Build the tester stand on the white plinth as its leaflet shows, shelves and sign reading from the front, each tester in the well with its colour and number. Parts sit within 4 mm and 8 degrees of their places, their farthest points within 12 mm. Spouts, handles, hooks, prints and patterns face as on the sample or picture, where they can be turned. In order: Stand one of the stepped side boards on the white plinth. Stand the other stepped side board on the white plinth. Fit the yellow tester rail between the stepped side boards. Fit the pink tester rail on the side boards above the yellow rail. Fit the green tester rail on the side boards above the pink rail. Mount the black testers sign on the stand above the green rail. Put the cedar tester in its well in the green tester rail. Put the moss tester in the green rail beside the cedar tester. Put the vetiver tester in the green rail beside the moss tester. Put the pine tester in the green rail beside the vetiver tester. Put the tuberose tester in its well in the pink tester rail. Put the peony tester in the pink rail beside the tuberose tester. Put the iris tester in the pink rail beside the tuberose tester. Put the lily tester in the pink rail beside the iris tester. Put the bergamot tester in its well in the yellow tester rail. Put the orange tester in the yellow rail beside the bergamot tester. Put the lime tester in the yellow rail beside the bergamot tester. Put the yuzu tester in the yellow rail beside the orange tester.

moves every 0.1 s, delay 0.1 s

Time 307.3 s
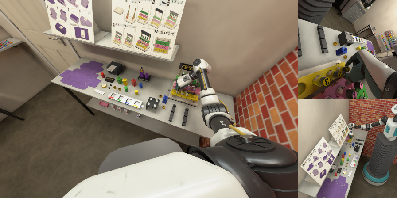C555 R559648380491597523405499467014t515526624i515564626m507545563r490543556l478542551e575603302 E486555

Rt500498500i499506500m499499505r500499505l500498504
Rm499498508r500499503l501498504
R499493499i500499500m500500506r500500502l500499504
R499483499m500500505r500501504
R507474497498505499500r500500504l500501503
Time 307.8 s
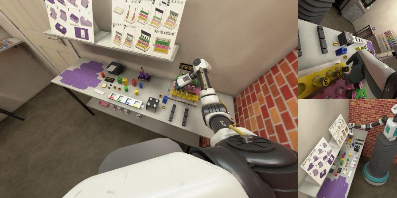C555 R559645380491597523405499467018t515524624i515570626m507543572r490541562l478539557e576602302 E486555

R521468494494514498500m500501502l501500502
R535469493491523498500
R544473493490529498500r500499501
R548480494490532499500r500499501
R549484495491533499500
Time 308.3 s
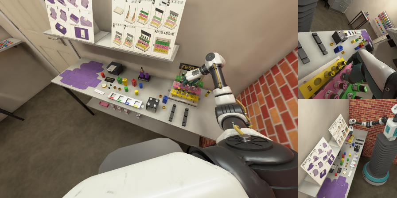C555 R576632377501599511400500505018t515524624i515570625m507544574r490540565l479539559e591595296 E486555

R549488496492534498500
R548492497493534498500
R547497498494533498500
R545502499495534499500
R542508502496534499500
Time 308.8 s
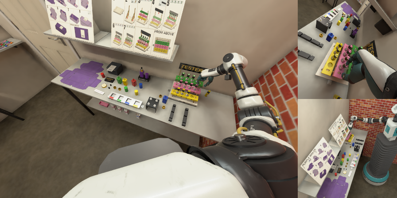C555 R601630376505600497419506559018t515524624i515570625m507544574r490540566l479539559e605586287 E486555

R539513505498534499500
R536517508500534499500
R533520510502534499500
R530523511503534499500
R526525510504532500500
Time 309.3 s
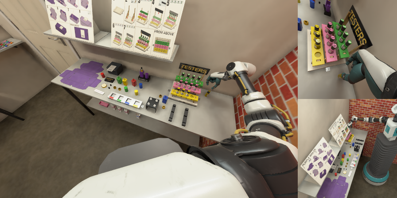C555 R619639380502600494466506594018t515524624i515570625m507544574r490540566l479539559e606587284 E486555

R522527508505528500500
R517527506505523500500
R510523504503516500500
R503518502
R499510500
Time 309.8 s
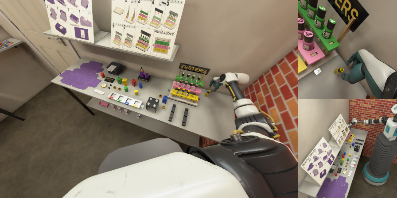C555 R627652383500600499500501600018t515524624i515570625m507544574r490540566l479539559e601594284 E486555

R498504499
hold
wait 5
R498498499
hold
hold
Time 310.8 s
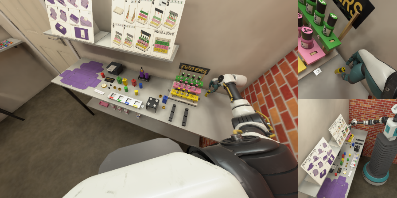C555 R627653383500600499499501600018t515524624i515570625m507544574r490540566l479539559e600595285 E486555

hold
R499503499
R498509499
R498513500501501500500
R499512500
R499510499
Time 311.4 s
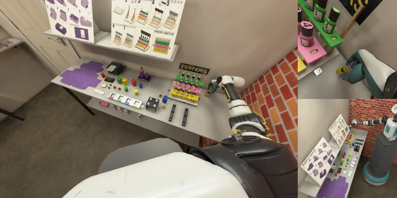C555 R627658384500600500500500600018t515524624i515570625m507544574r490540566l479539559e597597286 E486555

R499507499500500500500
hold
R498499499
hold
hold
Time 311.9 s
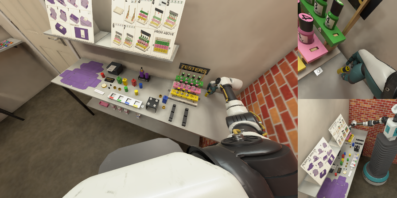C555 R627661384500600500500500600018t515524624i515570625m507544574r490540566l479539559e596597287 E486555

R499498499
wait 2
Rt500505500i500494500
hold
Rt500505500i500494500
Rt501505500i501494500
Ri501494500
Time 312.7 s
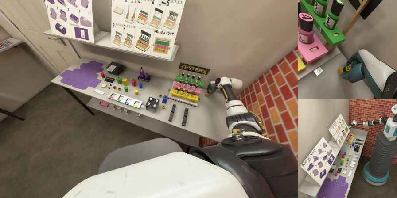C555 R627661384500600500500500600010t515529624i515564626m507544574r490540566l479539559e596597287 E486555

Rt500504500i501494500
Rt500502499i500497499
Rt500507498i501493497m500500498r500500499l500500499
Rt501509497i501491497m500500497r500500497l500500497
Ri501492497l501500497
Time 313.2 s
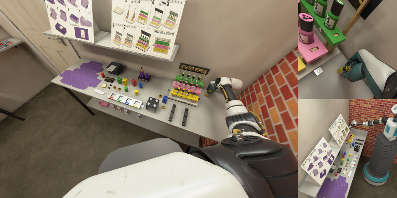C555 R627661384500600500500500600007t515530624i516560625m507544573r490540565l479539559e596597287 E486555

R499493499t501509498i501492498m500500497r500500497
R499484499m500500497r500500497l501501497
R497473497499502500500m500500497
R492466493497507499500m500500497r500500497
R485467488494514498500m500500497r500500497l500500498
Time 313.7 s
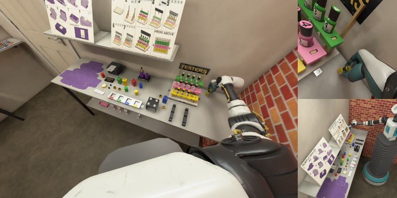C555 R626656384500600500501500600006t515531624i515560626m507544569r491540561l479540555e598596285 E486555

R478473482492522497500
R473478478492527496500m500500497r499501498l500500498
R470482475493531495500
R468485475496532495500
R465487475498533495500i502491497m500501498r500501499l500501499
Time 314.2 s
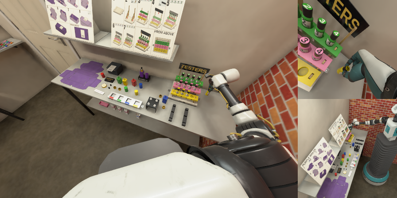C555 R615643374503599487543510590006t515531624i515560626m507544565r490541557l479540552e601599276 E486555

R463488478501533497500
R461489484503533498500
R461492491506532499500r500502499l500501499
R461496500507530500500
R464501507508526500500
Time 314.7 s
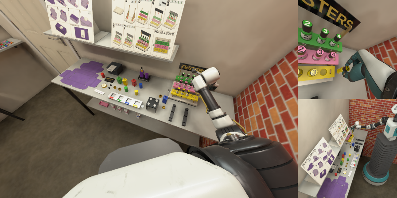C555 R597638366501600492584503554007t515531624i516560625m507545563r490542556l478541551e580614280 E486555

R470506510507521500500
R481510508505513500500
R492511503502506500500
R498508500
R500504498
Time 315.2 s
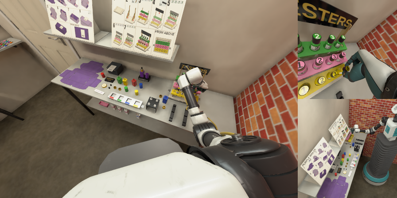C555 R588642370500600501595500531007t515531624i516560625m507545563r490543556l478542550e566619284 E486555

hold
hold
hold
hold
R500503500499500499500
R501507501498501499500
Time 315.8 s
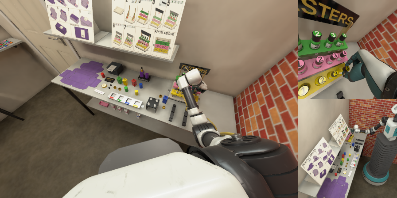C555 R588644370500600500595500531007t515531624i516560625m507545563r490543556l478542550e566619284 E486555

R500510500
R499509500
R499506499
hold
hold
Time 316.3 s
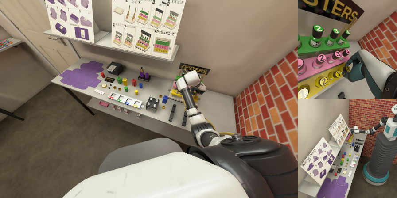C555 R588648370501600499595500530007t515531624i516560625m507545563r490543556l478542550e565619285 E486555

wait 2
Rt501504499i500496499
Rt500501500i500500501
Rt500498500i500502500
Rt500496500i500504500
Rt500492500i500508499m500500502r500499502l500499501
Rt500494500i499508500m500498506r500497503l500499503
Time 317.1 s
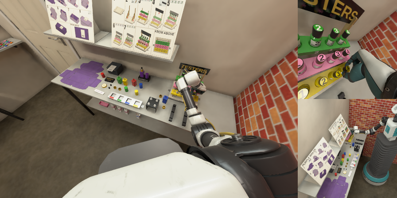C555 R588648370501600499595500530011t515528624i516563626m507545563r490543556l478542550e565619284 E486555

Rt500497500i499505500m500500506r500498506l501498506
Ri499501500m499500506r500499504l501499504
R499494499t500501500m499500506r500500503
R499487499m500499504r500500502l500500502
R498477496502501500500m500499503
